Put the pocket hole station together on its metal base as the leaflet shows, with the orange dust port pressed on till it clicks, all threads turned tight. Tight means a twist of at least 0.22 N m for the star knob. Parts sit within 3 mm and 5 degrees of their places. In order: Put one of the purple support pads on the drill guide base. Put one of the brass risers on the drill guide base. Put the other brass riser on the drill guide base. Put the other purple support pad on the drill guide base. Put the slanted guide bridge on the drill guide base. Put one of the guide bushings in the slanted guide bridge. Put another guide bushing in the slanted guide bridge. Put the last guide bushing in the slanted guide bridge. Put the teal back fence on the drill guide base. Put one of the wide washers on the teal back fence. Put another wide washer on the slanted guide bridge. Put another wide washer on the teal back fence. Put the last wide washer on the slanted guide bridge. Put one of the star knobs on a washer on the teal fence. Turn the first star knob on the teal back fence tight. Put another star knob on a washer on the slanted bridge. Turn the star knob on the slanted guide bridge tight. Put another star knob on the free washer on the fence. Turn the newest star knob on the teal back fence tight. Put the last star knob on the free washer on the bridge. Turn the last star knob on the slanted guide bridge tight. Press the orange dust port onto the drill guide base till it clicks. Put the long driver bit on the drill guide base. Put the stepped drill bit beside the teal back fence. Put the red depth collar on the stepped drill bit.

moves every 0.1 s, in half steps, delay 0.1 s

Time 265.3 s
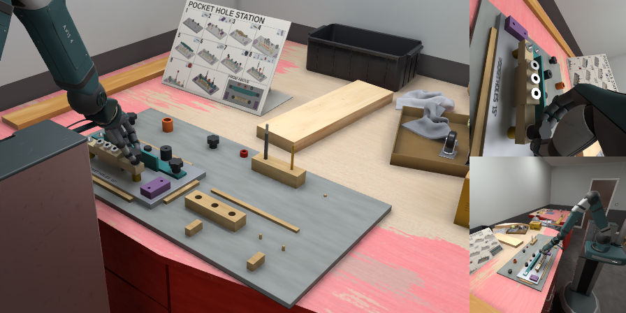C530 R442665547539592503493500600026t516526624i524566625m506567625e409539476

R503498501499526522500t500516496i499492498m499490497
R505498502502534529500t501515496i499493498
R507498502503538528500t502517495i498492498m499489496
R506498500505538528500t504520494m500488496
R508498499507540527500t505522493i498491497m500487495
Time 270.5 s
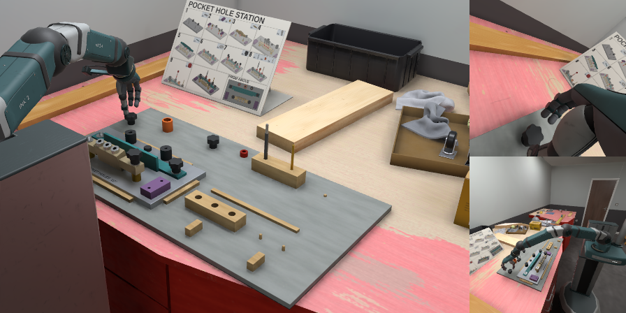C530 R426675630500600500519500598046t515517625i524577625m507577625e408594519

R498514501
R498526501
R500532500500498500500
R501528502
R500518500
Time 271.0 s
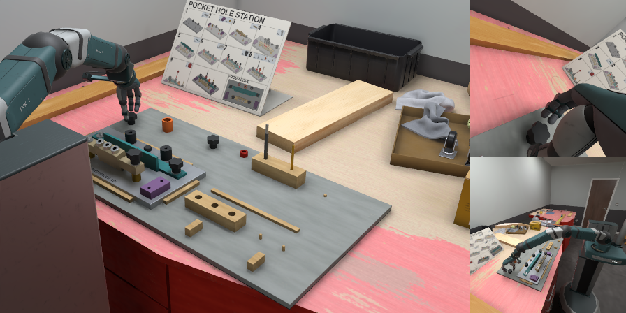C530 R426680630500600500519500598046t515517625i524577625m507577625e408597519

R500508500500500500500
hold
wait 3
Rt500506500i500495500m500495500
hold
Ri500495500m500495500
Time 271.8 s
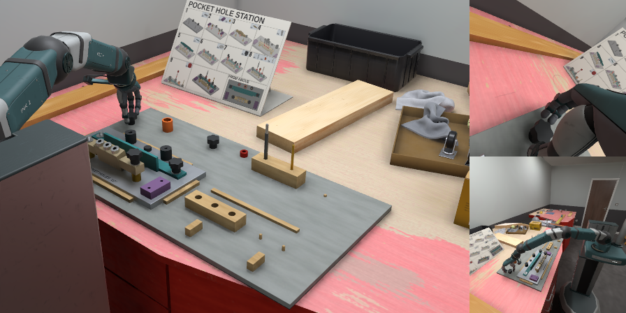C530 R426681630500600500519500598041t515519625i524575625m507575625e408599520

Rt500505500i500495500m500495500
Rt500504500i500495500m500495500
Rt500504500i500495500m500495500
Rt500502500i500495500m500498500
Rt500500499i500495500m500500499
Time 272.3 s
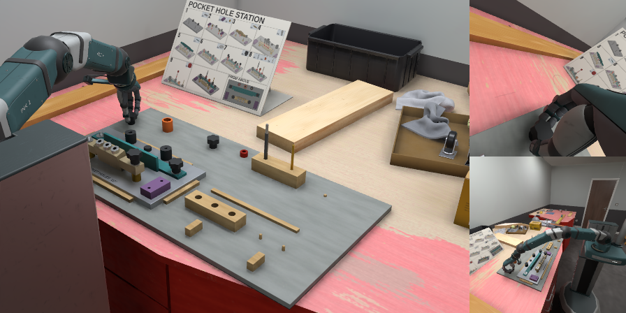C530 R426681630500600500519500598029t515524625i524568625m507569626e408599520

Rt500505499i500499500m500497499
Rt501512497i499497499m500494498
Rt501514497i499497498
Rt501514497i499494498m500494498
Rt501514497i499493498m500493498
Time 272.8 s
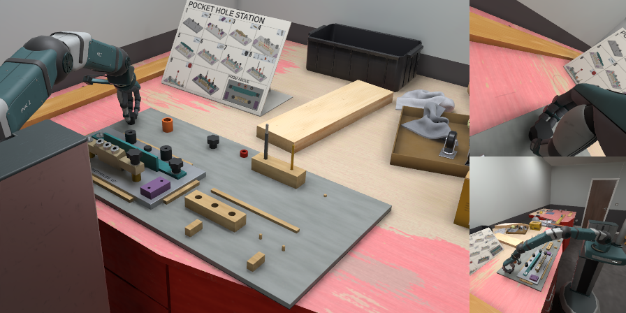C530 R426681630500600500519500598027t516526624i524567625m507568625e408599520

hold
hold
hold
R499480496
R494462489
R481454462500498500500
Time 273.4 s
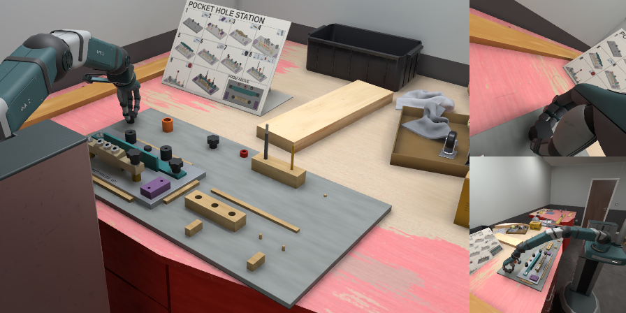C530 R426679630500600500519500598026t516526624i524567625m507567625e408597519

R467462433500496500500
R458466413500496500500t501515496i499492498m499492497
R453474406498496501500t501517495m499491497
R453480406498494501500t501519495i498491498
R456488414m500491497
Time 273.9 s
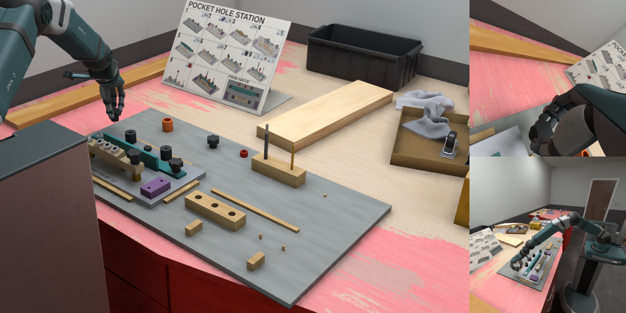C530 R417671612500600501516499599025t516527624i524567625m506567625e405572511

R465498434498496501500
R476508455
R487508479
hold
hold
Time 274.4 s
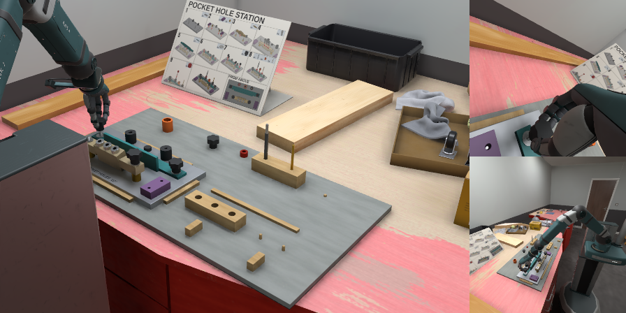C530 R410671599500600500513500599025t516527624i523567625m506567625e401560503

hold
R500506500502500499500
R501512497504500499500
R501514497
R499512498
hold
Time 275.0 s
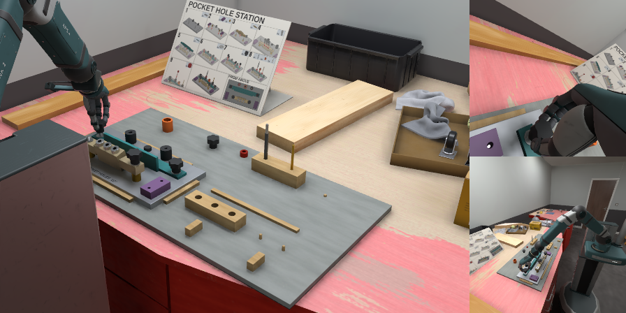C530 R410672599500600502513498599025t516527624i523567625m506567625e402561504

hold
R500500500
hold
hold
R500502500
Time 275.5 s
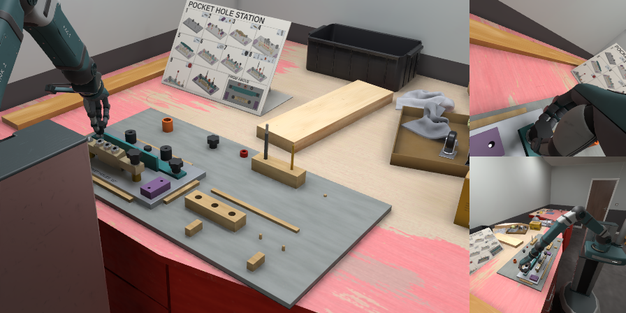C530 R410673599500600502513498599025t516527624i523567625m506567625e402562504

hold
R500504500
R500504500t500517495i499490497m500490496
hold
hold
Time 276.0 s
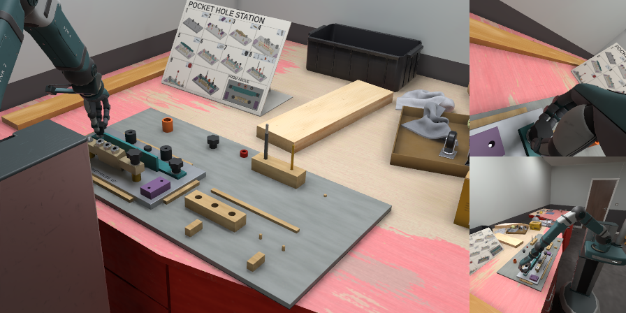C530 R410674599500600502513498599025t515527624i523567625m506567625e402562505

R499502498500500500500t500509498i499495499m500495499
Rt500501500i500501500m500500501
Rt500498500i500503500m500502500
Rt500496500i500504500m500504500
Rt500492500i500507500m500507500
R498502501m500508500
Rt500496500i500503500m500505500
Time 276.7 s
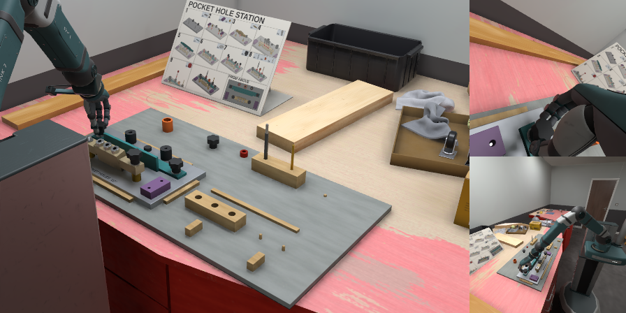C530 R410674599500600502513498599037t515521624i524573625m506573626e402562505

Rm500501500
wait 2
R501498504m500499500
R501494515496500499500
R501494516
hold
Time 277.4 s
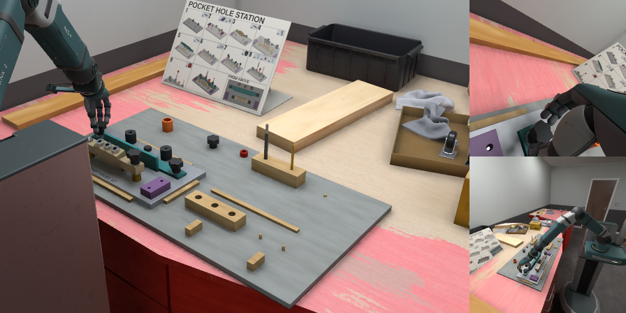C530 R410673601500600500513500599042t515519624i524575625m506575626e402563505

R501498502500500500500
hold
Rt500502500
Rt500503500
R499500503
R487500511500498500500
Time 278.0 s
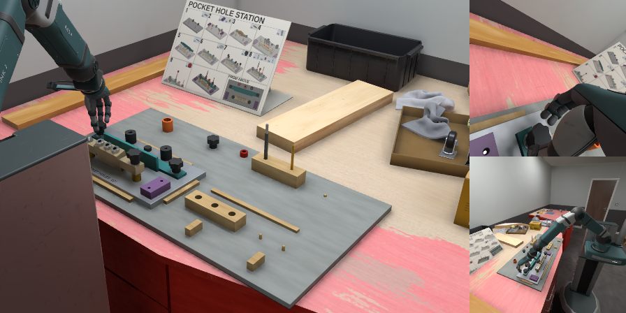C530 R410673601500600500513500599043t515517625i524575625m506575626e402563506

R477500520500496500500t500504499
R478502529500496500500
R486500534t502507499
R499500534t501509499
R511500532t499510499
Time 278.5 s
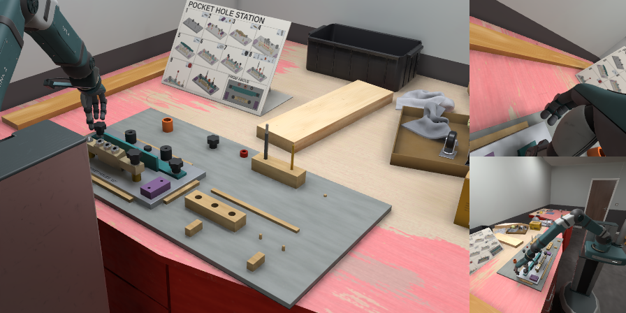C530 R406673606500600499511501599046t517514625i524575625m506575626e400566508

R524500526500502500500t497510499
R532502514500504500500t494507499
R534502499500504500500t493503500
R532502487500504500500t493499500
R523502475500504500500t494496501
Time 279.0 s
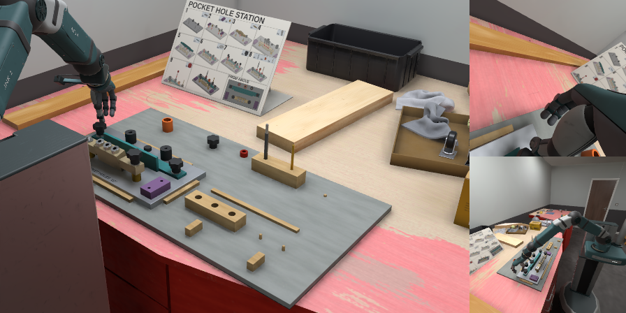C530 R413673611500600499514501599032t517528623i524575625m506575626e402570510

R514502468t495493501
R501502466t497490501
R488504466500498500500t500488501
R476504474500496500500t502488501
R467502484500496500500t505489501
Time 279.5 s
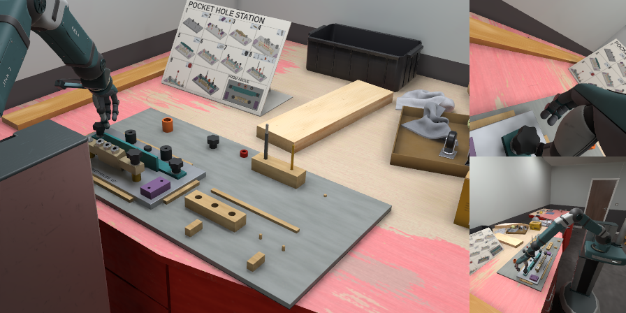C530 R414673604500600500515500599038t508522623i524575625m506575626e403566507

R463502498500494500500t508493501
R463500510500494500500t509497501
R474500524t508501501
R487500530498498501500t506505501
R500502532t504508500
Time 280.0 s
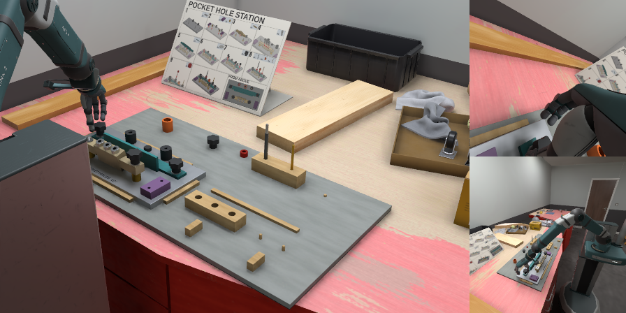C530 R407674605500600500510500599050t517511625i524575625m506575626e400565507

R512502530500502500500t501507500
R522500522t499507500
R530500513502504499500t496508499
R536500500500506500500t493506499
R536502488500506500500t491503499
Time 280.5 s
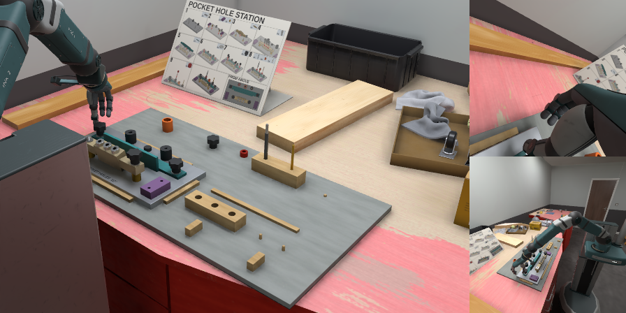C530 R411674611500600500513500599038t524522624i524575625m506575626e401570510

R525502474500504500500t490498500
R512504466t491494501
R498504463t494491501
R488504464t497488502
R476504472500496500500t501487502
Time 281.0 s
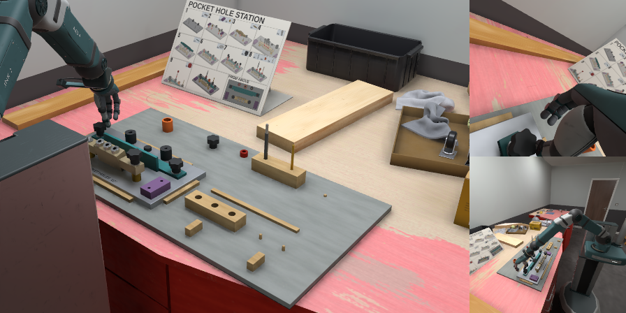C530 R415674605500600500515500599034t510527623i524575625m506575626e404567508

R467502484500494500500t504488502
R463502498500494500500t507492501
R465502510498494501500t509497500
R476502521t509502500
R487500530500498500500t507505500
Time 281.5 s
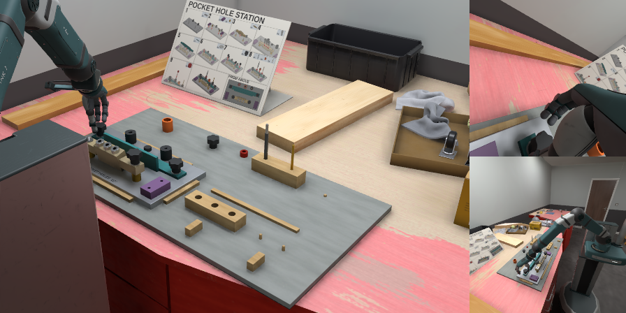C530 R407674604500600499511501599050t512510625i524575625m506575626e401565507

R500500532t505508500
R512500530500502500500t502508500
R522500522500504500500t499509499
R530500515500504500500t496509499
R536502500502504499500t493507499
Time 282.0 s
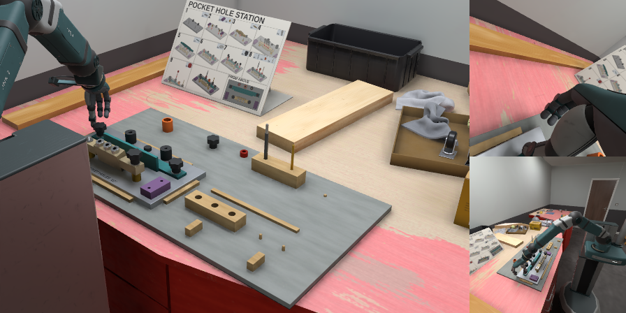C530 R409674611500600499512501599042t523518624i524575625m506575626e401570510

R535502486502506499500t492503500
R524502473500504500500t490498500
R512504466t492494501
R500504464t494491501
R488504466t497488502
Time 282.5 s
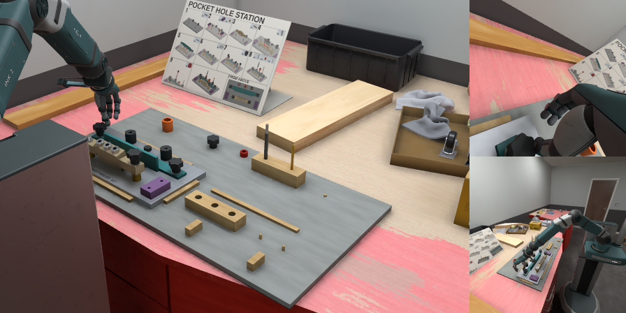C530 R415674607500600500515500599031t512529623i524575625m506575626e404568509

R476504472500496500500t501487502
R466502482t504488502
R463502496500494500500t507491501
R465502510498494501500t509496501
R476502523t509501500
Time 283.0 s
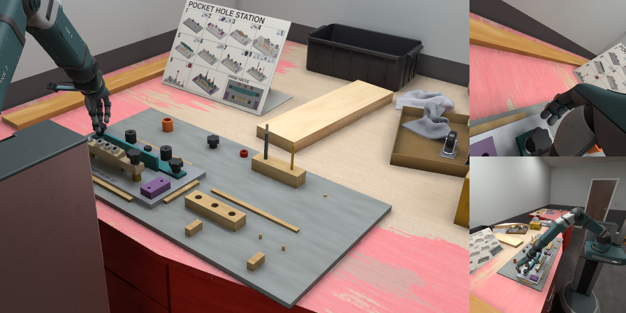C530 R409674603500600500512500599049t510511624i524575625m506575626e401565507

R487500530500498500500t508505500
R500500532t506507500
R510500530500502500500t503509500
R522500522500504500500t500511499
R530500515502504499500t497511499
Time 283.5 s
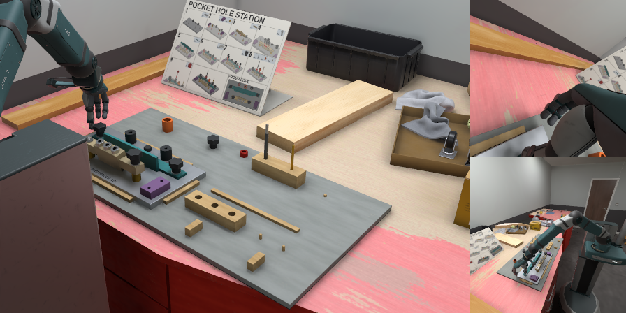C530 R408674610500600499511501599048t522513625i524575625m506575626e400569510

R536502500502506499500t494509499
R535502486500506500500t492504500
R525502474t490499500
R514504466500502500500t491494501
R500504462t492491501
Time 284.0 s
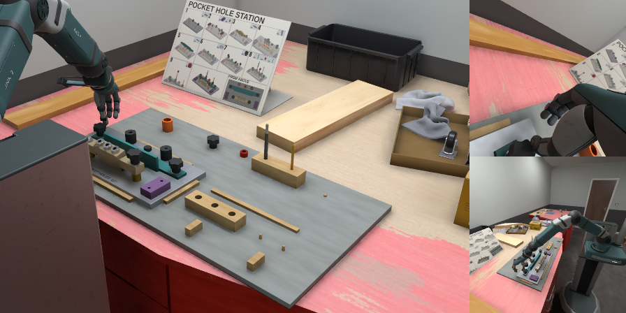C530 R415674609500600500515500599031t517529623i524575625m506575626e404569509

R488504464500498500500t496488502
R476504472t500486502
R469504483498494501500t504487502
R463504496498494501500t507490501
R463502510500494500500t509496501
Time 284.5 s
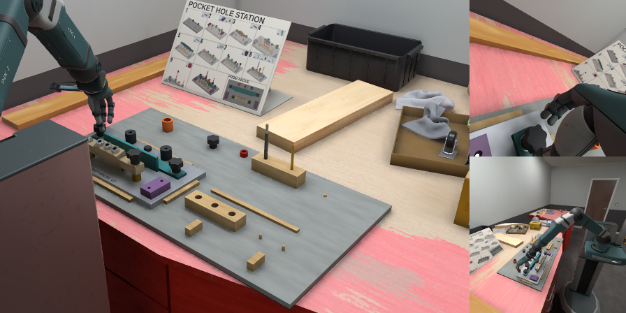C530 R411675602500600500513500599046t507515624i524575625m506575626e402565507

R474500522500496500500t509501500
R488500527t508505500
R502500531t506507500
R508500531t503509500
R505498526t500511499
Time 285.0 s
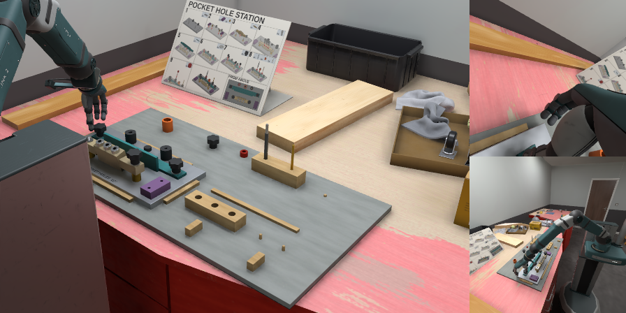C530 R407675608500600499511501599050t520510625i524575625m506575626e400568509

R496496518t497511499
R493498511500498500500t496508499
Rt497502500
Rt497498500
hold
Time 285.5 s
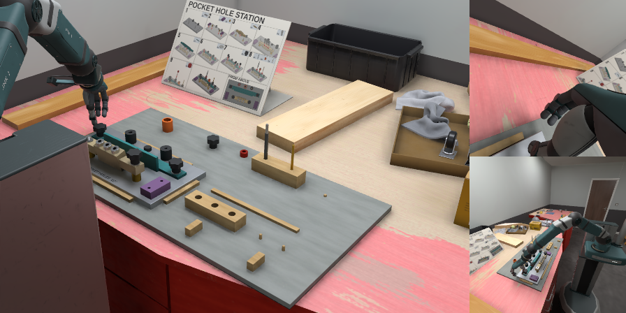C530 R407674612500600499510501600039t517521624i524575625m506575626e400571511

hold
hold
R501484496501494496500t500498501i500502500m500501500
R500472487502486489500
R502476468505466473500i500501500
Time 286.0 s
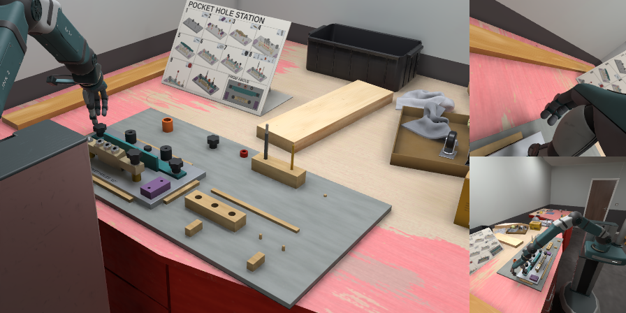C530 R407672611502600500507500600042t515518624i524576625m506575626e400570510

R504490450507448459500
R508502442507442451500
R507510447505448454500
R505522466502466470500
R502532487502486487500
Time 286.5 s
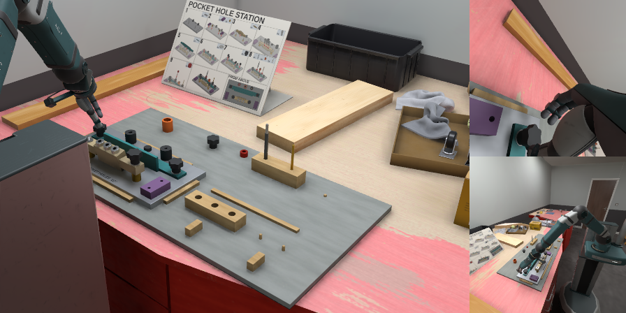C530 R409671600534593513465499594044t515517625i524576625m506576626e399561504

R501524497
hold
hold
hold
Rt500506500i500495500m500495500
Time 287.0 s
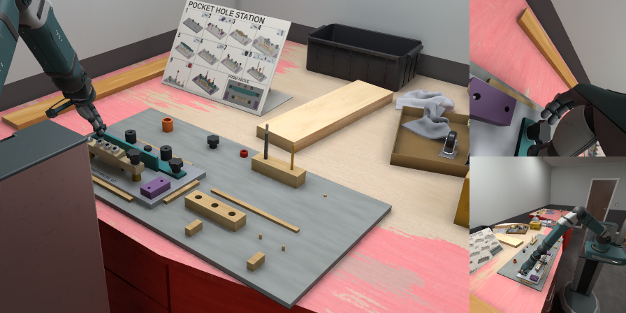C530 R409675599536592515462500593044t515517625i524576625m506576626e399562505

hold
R500500500t500507500i500495500m500495500
Rt500506500i500495500m500494500
Rt500506500i500495500m500494500
Rt500506500i500495500m500494500
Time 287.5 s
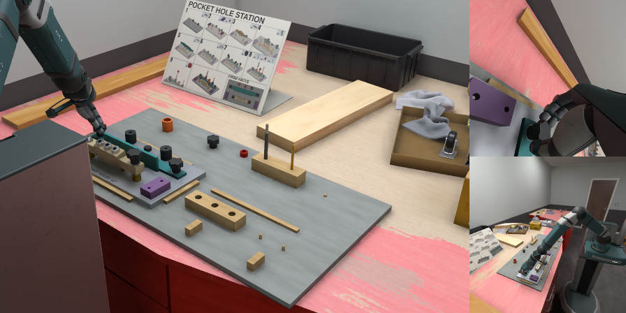C530 R409675599536592515463500593030t515525625i524569625m506569626e399562505

Rt500501499i500497500m500500499
Rt500511497i499496499m500495498
Rt501519494i499492498m500491496
R500500500t502526491i498489496m500487495
hold
Ri498489497
Ri499489497
Rt503524492
hold
R500498500498502501500
R501498502495512510500
R503498503494522519500
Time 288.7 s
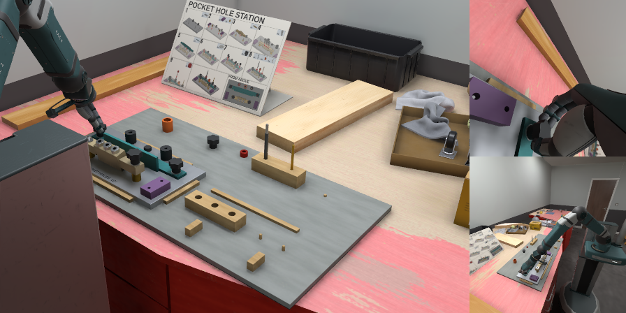C530 R410675599536592514463500593025t515527624i524567625m507568625e399562505

R505498502492532526500
R505498502493536528500
R505498502495538529500
R504498501497538528500
R504498501499540528500
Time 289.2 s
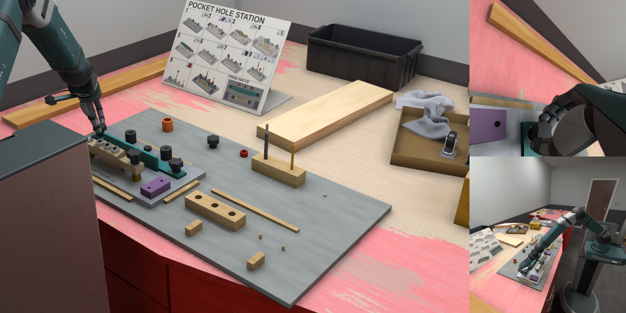C530 R410675599517598502489500599025t516527624i524567625m507567625e400563505

R504498499502540529500
R506498498503540528500
R506500498505540528500
R503500497507538527500
R503500497509538526500
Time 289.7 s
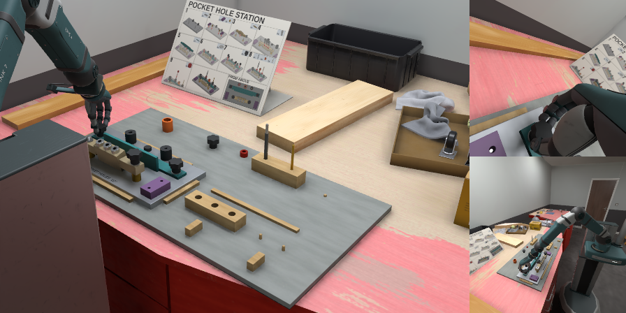C530 R410675599493600502523500597025t516527624i524567625m507567624e402563505

R502500495510538528500
R502500495512538528500
R502502495513534525500
R502502495513528521500
R501500496509518514500
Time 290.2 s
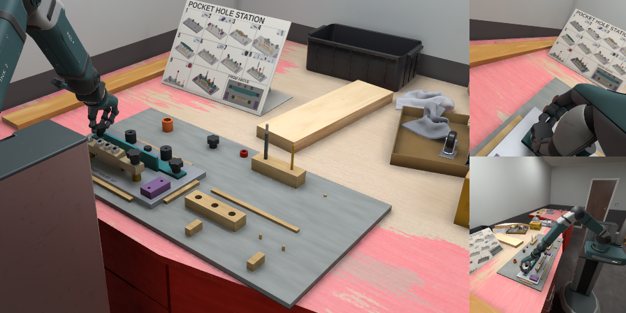C530 R411675599473595517553500585025t515527624i524567625m507568624e403562504

hold
R499500498
hold
Rt503519495i499492498m498491498
Rt501506499i500497500m499497500
Rt500499500i500501500m500501500
Rt500497500i500503500m501503500
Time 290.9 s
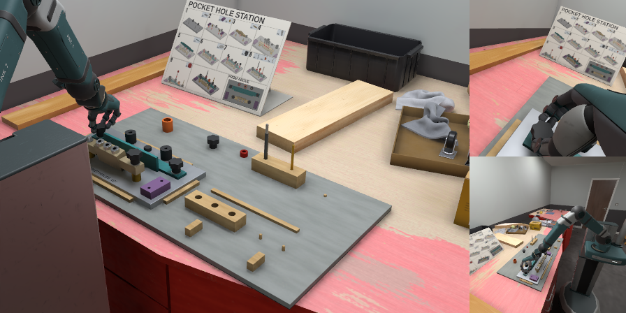C530 R411675599469592523560500580027t515526625i524567626m507568625e403562504

Rt500495499i500505499m501505499
Rt500490500i499510500m500509500
Rt500492500i499507500m499508500
Rt500496500m499503500
Rm499499500
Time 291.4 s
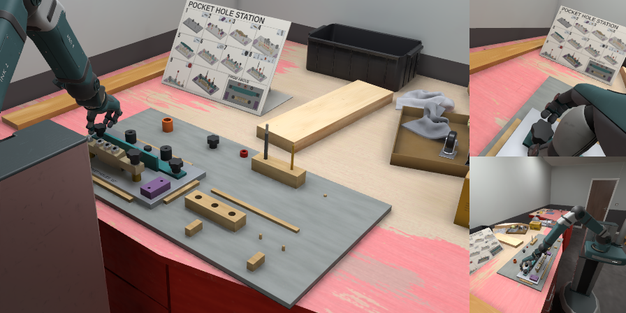C530 R411675599469592523560500580046t515517624i524577625m507578625e403562504

hold
hold
R499500503492486488500
R498498505486470477500
R496498506483456468500
R493498504483450463500
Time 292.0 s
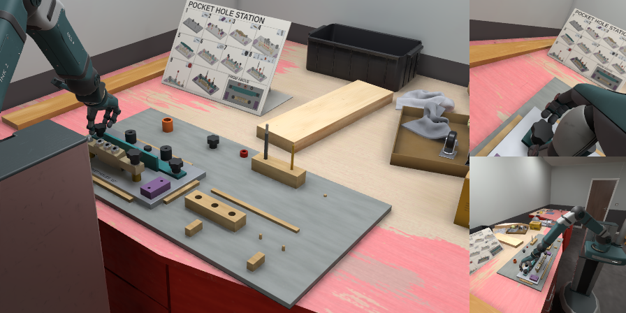C530 R411675599476596513548500588044t515517624i523577625m506576625e403562504

R493498504487446462500
R492498503491446461500
R492500501495446461500
R491500499497446461500
R491500499501446460500
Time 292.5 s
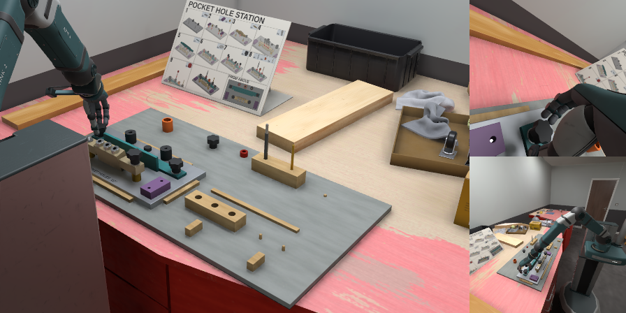C530 R410675599508600500502500600044t515517624i523577625m506576625e401563505

R492500496505448460500
R492502496509454463500
R494502496509464470500
R497500497505480484500
R500500500502492493500
